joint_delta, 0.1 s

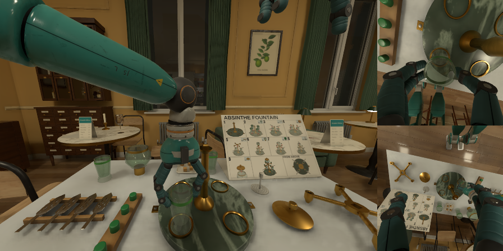R joints 107 83 -50 112 122 -115 -26, 350 -266 459, 0 0 -100, 0 100 0, 126, tips 0 -75 146, 12 74 147, -12 74 147. L joints 104 16 -93 72 -83 71 -14, 459 -89 110, 0 0 -100, -1 -100 0, 52, tips 0 35 146, 12 -34 147, -12 -33 147. Torso joints 467. Base. Head -17 11. Camera 196 -27 332, 94 -29 -19, -29 -96 0

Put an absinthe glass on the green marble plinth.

L518516515506515521472521t500511500i500490500m500489500
